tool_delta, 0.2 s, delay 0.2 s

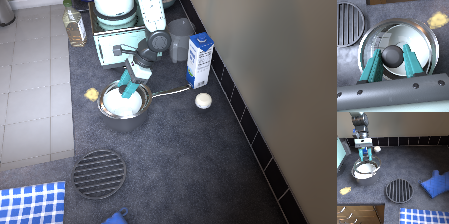R -140 719 638, -51 84 -20, -36 0 93, 40. Camera 884, 1 80 60, 100 -1 0

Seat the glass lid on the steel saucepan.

R509523503494501508490
